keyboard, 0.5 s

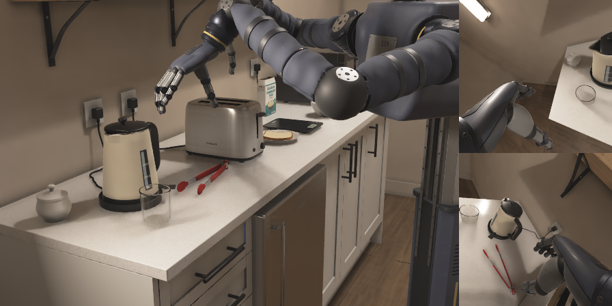R -41 223 1601, 1 100 0, -100 1 -5, 71, tips 15 4 124, 21 89 126, 4 91 125, -12 90 122, -27 91 108. L -94 232 1145, 0 100 0, 96 0 28, 96, tips 15 12 123, 21 -106 124, 4 -106 125, -13 -107 122, -28 -104 102. Camera 561, -1 29 96, 100 2 0

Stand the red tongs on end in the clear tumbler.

R> a23 f109 s15 e14 x14 thumb 0 14 0 index 0 -10 0 middle 0 -7 0 ring 0 -5 0 little 0 -3 0 L> d8 s28
